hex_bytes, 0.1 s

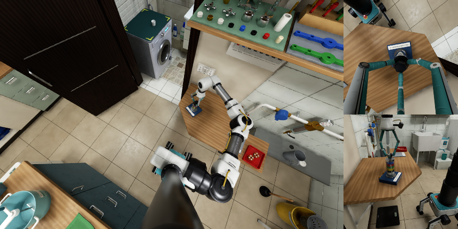R 231 997 509, 0 100 0, 8 0 100, 42, tips 0 -27 200, 24 14 199, -24 14 199. Base. Camera 1963, 0 93 36, 100 0 0

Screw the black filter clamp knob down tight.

800800800800801839CD78008268007E67F380081A7F3800800800800
